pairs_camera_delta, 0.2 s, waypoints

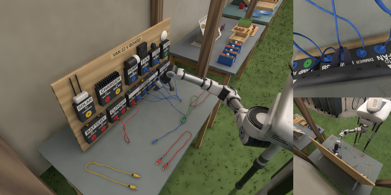R 67 -63 1292, -39 44 81, -59 55 -59, 12. Base. Camera 946, -1 -73 -68

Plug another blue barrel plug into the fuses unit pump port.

position x=-10 y=-5 z=+4 rotation rx=+0.5 ry=+0.0 rz=+0.0 grip=-11 | base forward=+0 left=+0 turn_left=+0.0
